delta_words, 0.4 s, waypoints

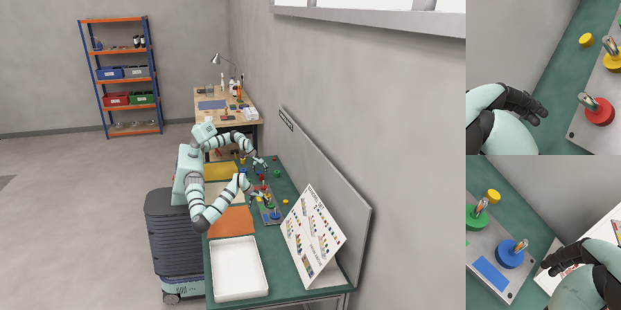R 91 999 1363, 0 100 0, 99 0 11, 74, tips 12 -4 105, 18 82 106, 3 83 105. L 132 1021 1771, 1 100 -1, -94 1 34, 60, tips 13 -3 105, 18 -75 105, 3 -75 105. Base. Camera 1131, -2 45 89, 100 4 0

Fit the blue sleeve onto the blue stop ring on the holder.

R left 17 down 1 away 125 ccw 11 open 1t500500500i500499500m500500500 L left 48 down 7 away 149 ccw 12 tipleft 1 open 1t500501500i500500500m500500500 B500500500
